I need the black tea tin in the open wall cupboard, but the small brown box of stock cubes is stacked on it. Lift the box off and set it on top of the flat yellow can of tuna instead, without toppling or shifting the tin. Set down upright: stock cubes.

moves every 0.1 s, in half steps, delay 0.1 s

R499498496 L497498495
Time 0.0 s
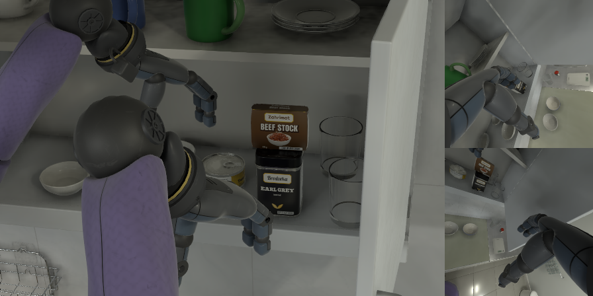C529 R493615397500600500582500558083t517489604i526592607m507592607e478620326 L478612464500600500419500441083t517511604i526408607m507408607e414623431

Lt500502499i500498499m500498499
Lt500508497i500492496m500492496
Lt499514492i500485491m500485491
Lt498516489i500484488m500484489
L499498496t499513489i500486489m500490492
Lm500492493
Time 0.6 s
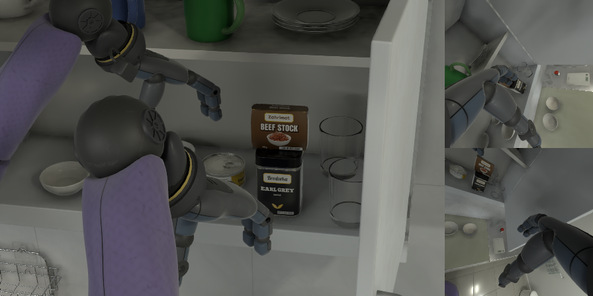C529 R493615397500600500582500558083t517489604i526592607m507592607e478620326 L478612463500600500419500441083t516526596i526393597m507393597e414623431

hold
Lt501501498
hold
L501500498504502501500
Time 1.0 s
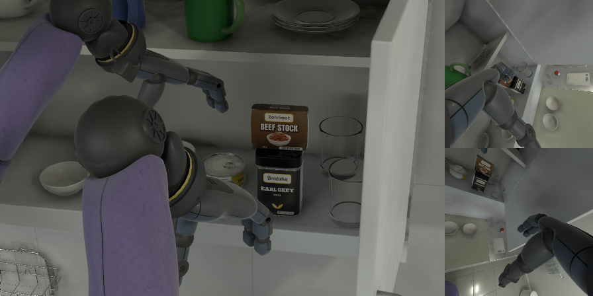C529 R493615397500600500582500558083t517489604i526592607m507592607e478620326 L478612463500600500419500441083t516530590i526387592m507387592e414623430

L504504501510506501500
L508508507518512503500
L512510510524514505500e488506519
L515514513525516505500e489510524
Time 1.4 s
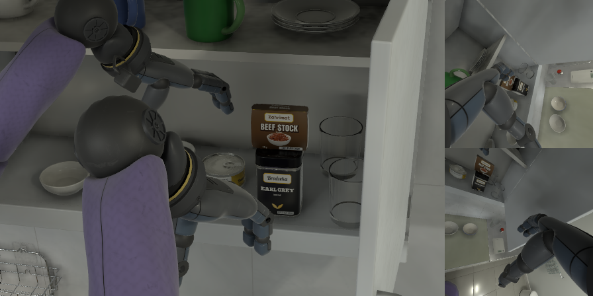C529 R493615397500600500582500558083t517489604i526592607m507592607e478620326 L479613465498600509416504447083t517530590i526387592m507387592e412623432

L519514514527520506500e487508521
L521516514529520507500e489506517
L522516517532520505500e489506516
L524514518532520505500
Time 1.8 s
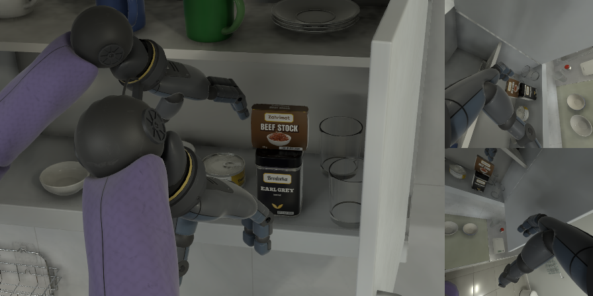C529 R493615397500600500582500558083t517489604i526592607m507592607e478620326 L484617470497595531409510461083t517530590i526387592m507387592e409624436

L524514518529520507500
L527516521529520507500
L531516524531520507500
L530516526529520507500
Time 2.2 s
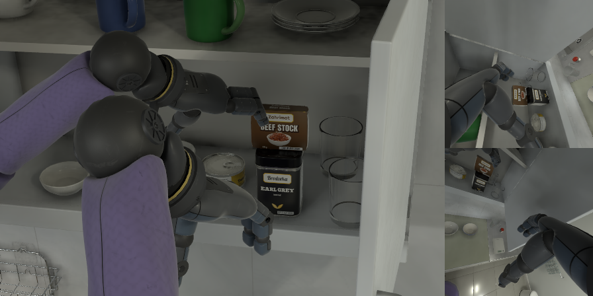C529 R493615397500600500582500558083t517489604i526592607m507592607e478620326 L490621476499585552403512478083t517530590i526387592m507387592e408626439

L532516526529520507500
L535516529529520507500
L536518534532520505500
L537520538530520505500e512516516
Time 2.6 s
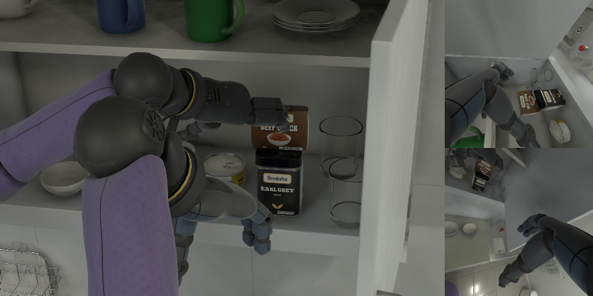C529 R493615397500600500582500558083t517489604i526592607m507592607e478620326 L498625483504571570401510496083t517530590i526387592m507387592e410629443

L536520542529518507500e516516515
L536518540527516506500e520520516
L532518539524516505500e520522518
L529516536522514502500e518522516
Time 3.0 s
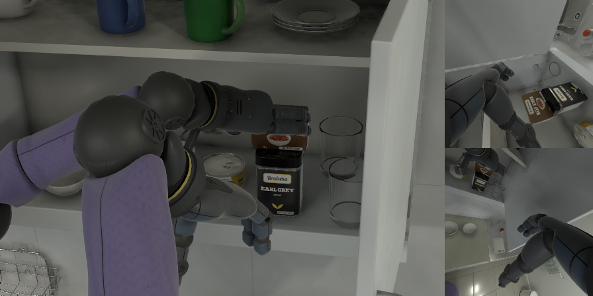C529 R493615397500600500582500558083t517489604i526592607m507592607e478620326 L507629493512555582401505511083t517530590i526387592m507387592e413633447

L524512530520512502500
R497498495 L520512525516510503500
L515508521512508501500
L509504513508504500500
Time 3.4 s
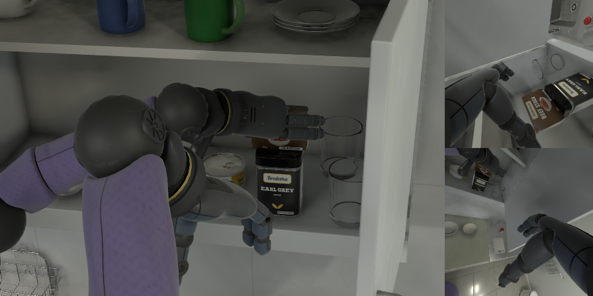C529 R493615397500600500582500558083t517489604i526592607m507592607e478620326 L513632501519543588402501520083t517531590i526387592m507387592e417638450

L504500501504502501500
hold
hold
hold
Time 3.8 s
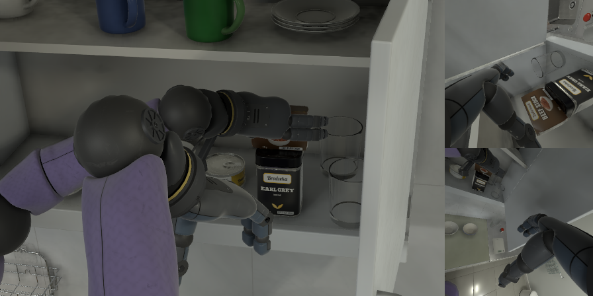C529 R493615397500600500582500558083t517489604i526592607m507592607e478620326 L514633502519542589402500521083t517531590i526387592m507387592e417638451

hold
hold
L498496493
L497494491
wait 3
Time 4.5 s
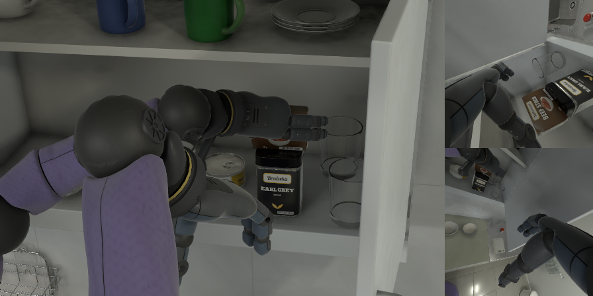C529 R493615397500600500582500558083t517489604i526592607m507592607e478620326 L513632501519542589402500521083t517531590i526387592m507387592e417638450

L501504511t500500501i500501501m500501501
L505512526m500501500
L508518538t500497503i500503502m500502501
L509518540t500498502i500505504m500505504
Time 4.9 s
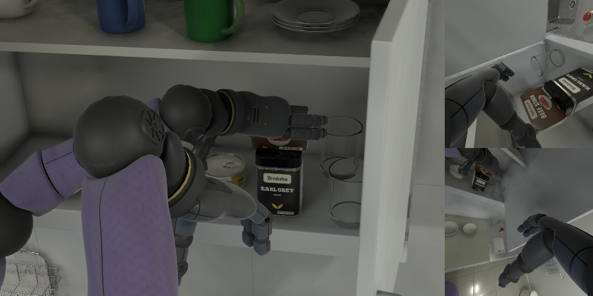C529 R493615397500600500582500558083t517489604i526592607m507592607e478620326 L514634505519542589402500521083t516530591i526387592m507387592e418640451

L508518538500498500500t500499501i500501501m500500501
L505514531t500497502i500502501m500501500
L505510525t500497502i500504503m500504503
L503508520t500497503
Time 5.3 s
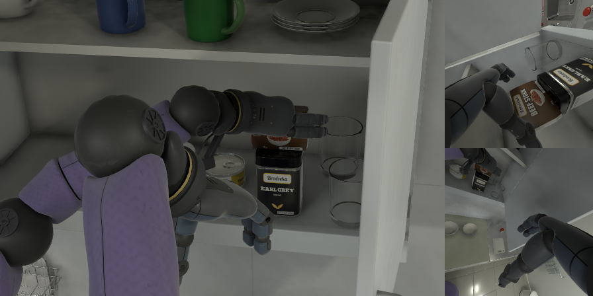C529 R493615397500600500582500558083t517489604i526592607m507592607e478620326 L516638515518542589402500520083t517527593i526390594m507390594e425646453

L502504509
Lt500501500i500501500m500499500
Lt500498501i500502501m500501500
Lt500497502i500503502
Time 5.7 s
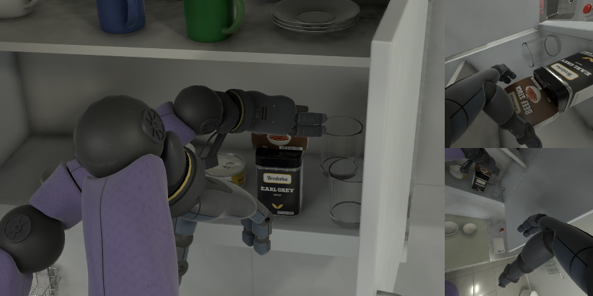C529 R493615397500600500582500558083t517489604i526592607m507592607e478620326 L517640517518542589402500520083t517526595i526394597m507394597e427647453

Lt500495503i500504502m500502501
Lt500495503i500505502m500502501
Li500504502
Lm500501501
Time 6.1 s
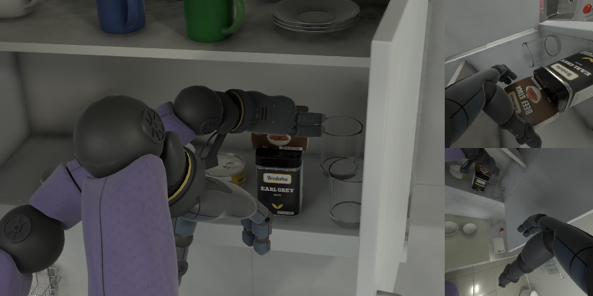C529 R493615397500600500582500558083t517489604i526592607m507592607e478620326 L517639517518542589402500520083t517522598i526397599m507397599e427647453

Lt500497502i500504502m500501501
Lt500496502i500505502m500501501
Lt500495502i500505502m500502501
Lt500495502i500505502m500502501
Lm500501501
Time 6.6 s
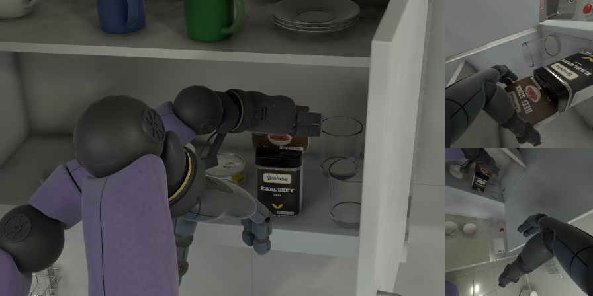C529 R493615397500600500582500558083t517489604i526592607m507592607e478620326 L517639517518542589402500520083t517516601i526401601m507401601e427647453

Lt500497501i500504502m500501501
Lt500497501i500504502
Lt500497501i500504502m500501501
Lt500496501i500504502m500501501
Lt500496501i500505502m500501501
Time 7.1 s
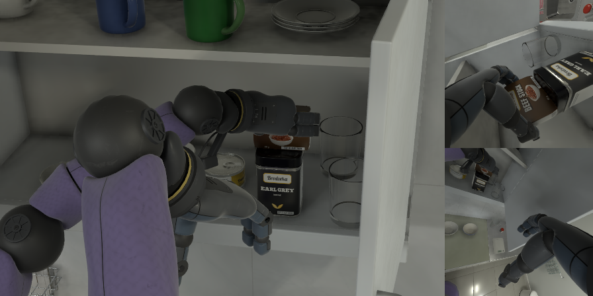C529 R493615397500600500582500558083t517489604i526592607m507592607e478620326 L517639517518542589402500520083t517512602i526405603m507405603e427647453

Lt500496502m500501501
Li500505502m500502501
Lt500496502i500505502
Lt500494502i500505502
L497496497t501493502i500506502m500502501
L490484497501502498500
L480472498501504498500i500507502m500503501
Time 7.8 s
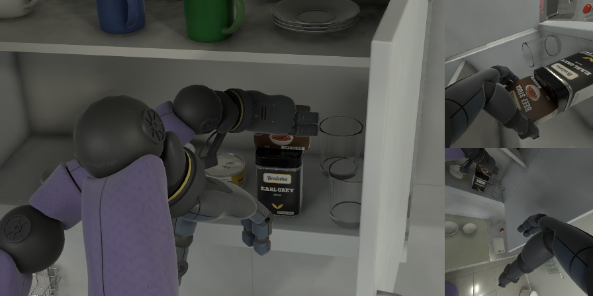C529 R493615397500600500582500558083t517489604i526592607m507592607e478620326 L517639517519542589402500521083t517511604i526406604m507405604e427647452

L453472503500506500500t499495501
L430484504500510500500
L406492508502512501500e394494542
L400498514502514501500e393504537
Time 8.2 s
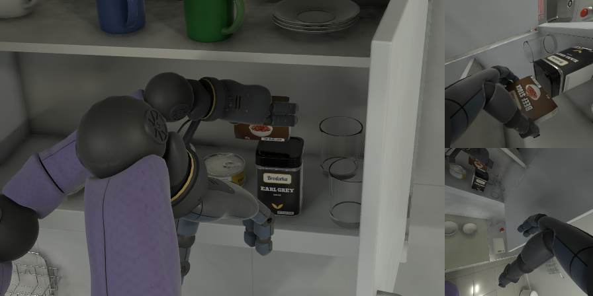C529 R493615397500600500582500558083t517489604i526592607m507592607e478620326 L503635519525542587404500527083t518510604i526406605m507406605e411645459

L419516534500516500500e428526537
L451534554498518499500t497495501e471544533
L481546563500516500500
L497544560500514500500
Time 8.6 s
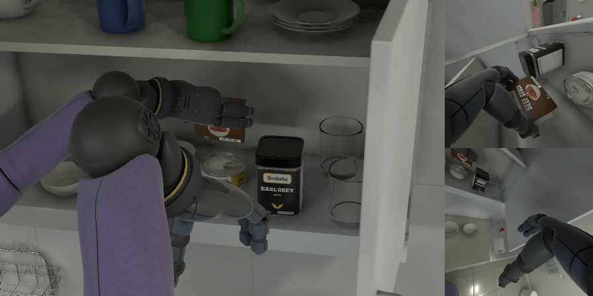C529 R493615397500600500582500558083t517489604i526592607m507592607e479620326 L491642531536542583408500539083t517510604i526406605m507406605e401652467

L499542546500512500500
L496542528502508501500
L494538513
L496532501
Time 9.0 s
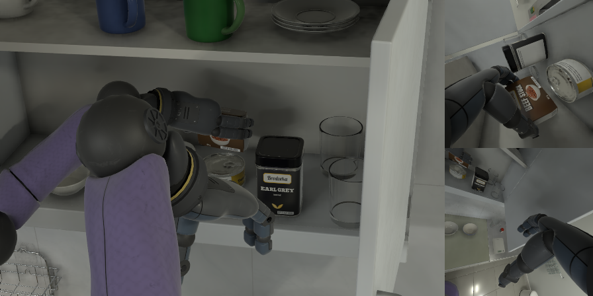C529 R493615397500600500582500558083t517489604i526592607m507592607e478620326 L491652539541542581411500545083t517510604i526406605m507406605e404659470

L499520496
L502504494500500500500
hold
L500496494
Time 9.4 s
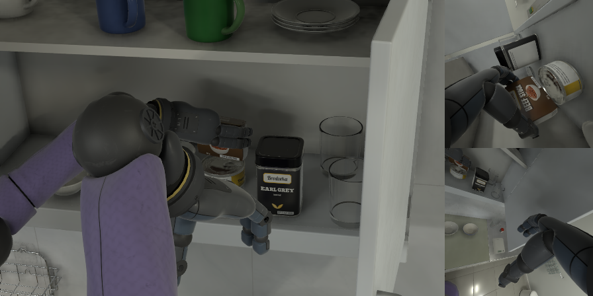C529 R493615397500600500582500558083t517489604i526592607m507592607e478620326 L491655539541542581411500545083t517510604i526406605m507406605e403661470

hold
L497500495
L498504493
L498508493
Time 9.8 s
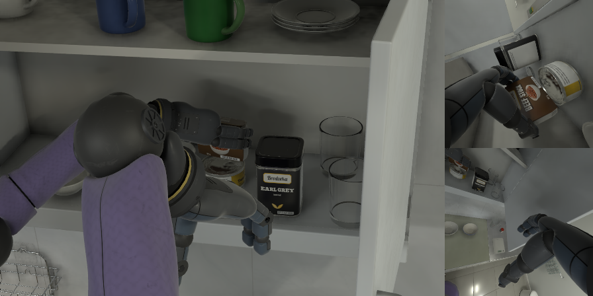C529 R493615397500600500582500558083t517489604i526592607m507592607e478620326 L491655539541542581411500545083t517510604i526406605m507406605e402661471

L500508494
L500506494
L500506492
L498506491
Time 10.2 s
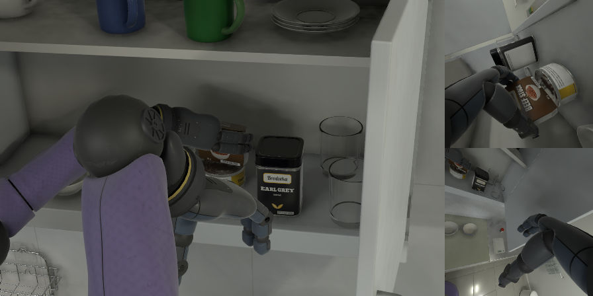C529 R493615397500600500582500558083t517489604i526592607m507592607e478620326 L491658539541542581411500545083t517510604i526406605m507406605e401662471

L498506493
L497506495
L499496496
hold
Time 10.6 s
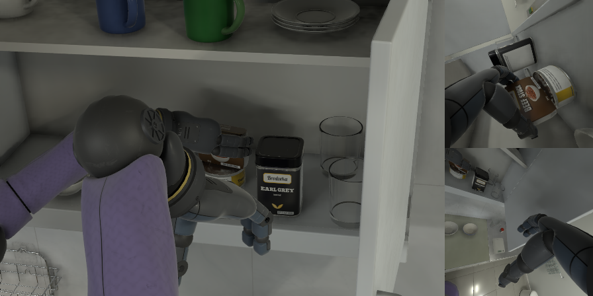C529 R493614397500600500582500558083t517489604i526592607m507592607e478620326 L491659538541541581411500545083t515510604i526406605m507406605e400663472

hold
hold
Lt501495501
hold
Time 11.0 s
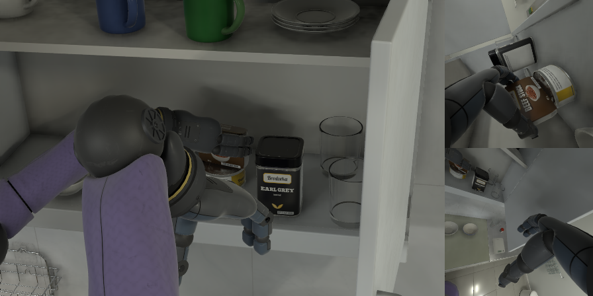C529 R493615397500600500582500558083t517489604i526592607m507592607e478620326 L491659538541542581411500545083t516510604i526406605m507406605e400663472

Lt501497501i500504502m500502501
L499496496t499500500i500501500m500501500
Lt499502499i500498499m500498499
Lt499504498i500496497m500496497
L497496495t499506497i500494496m500494496
Lt501509496m500493496
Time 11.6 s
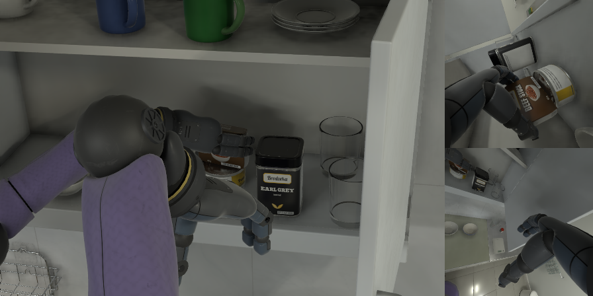C529 R493615397500600500582500558083t517489604i526592607m507592607e478620326 L491659539541542581411500545083t516513603i526403603m507403603e400663472

Lt500506497m500496498
hold
L500494494t501501499
L497486491
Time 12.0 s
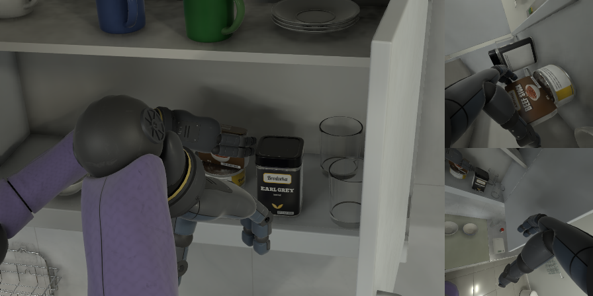C529 R493615397500600500582500558083t517489604i526592607m507592607e478620326 L491659539541542581411500545083t516520599i526398600m507398600e400663472

L494474486
L492462479t500501500
L493454469500498500500
L495446455500492500500
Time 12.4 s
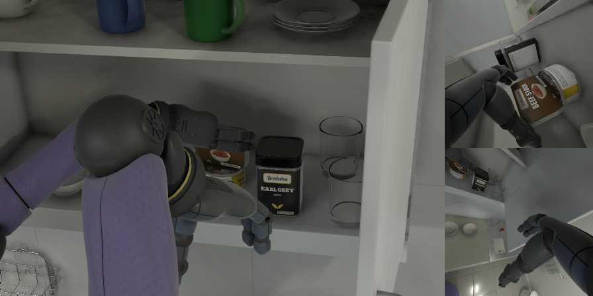C529 R493615397500600500582500558083t517489604i526592607m507592607e478620326 L490653536541542581410500545083t517521599i526398600m507398600e399660470

L496448443500484500500
L501456432500476500500
L506464429500472500500e487450473
L507470435500472500500e498452470
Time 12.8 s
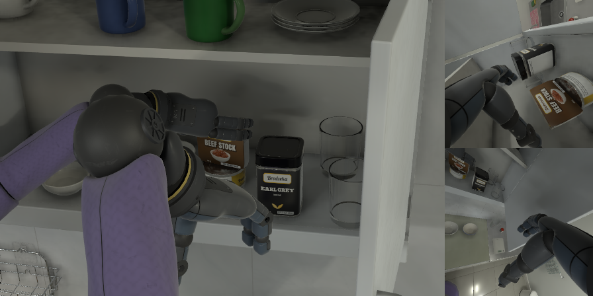C529 R493615397500600500582500558083t517489604i526592607m507592607e478620326 L489644526531542585406500534083t517522599i526398600m507398600e395653468

L506474443500476500500e506460473
L506480452498480499500
L504480457498482499500
L503484463500486500500
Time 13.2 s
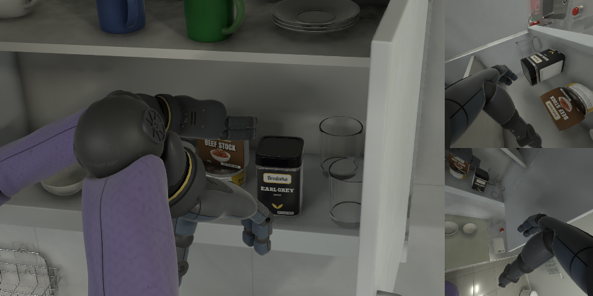C529 R493615397500600500582500558083t517489604i526592607m507592607e478620326 L490638513514542590401500515083t517522599i526398600m507398600e396643461

L503488470500490500500
L501492484500494500500
hold
L499496496
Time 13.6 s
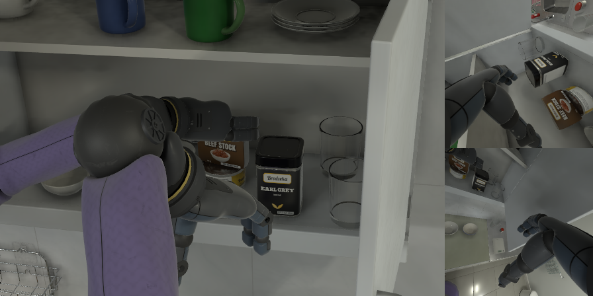C529 R493615397500600500582500558083t517489604i526592607m507592607e478620326 L491637509508542590400500508083t517522599i526398600m507398600e397641459

hold
hold
hold
hold
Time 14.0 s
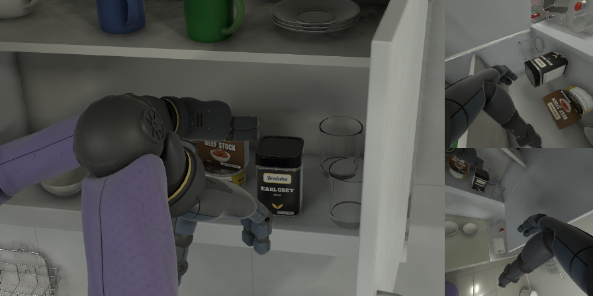C529 R493615397500600500582500558083t517489604i526592607m507592607e478620326 L491637509508542590400500508083t517522599i526398600m507398600e397641459

hold
hold
hold
hold
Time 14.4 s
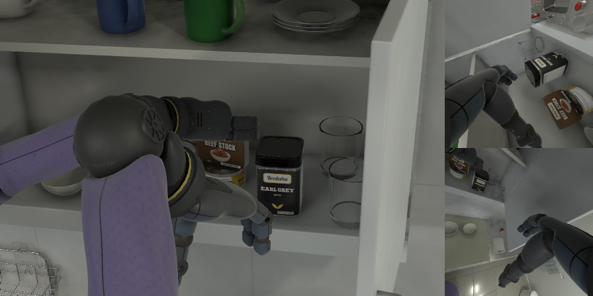C529 R493615397500600500582500558083t517489604i526592607m507592607e478620326 L491637509508542590400500508083t517522599i526398600m507398600e397641459

done
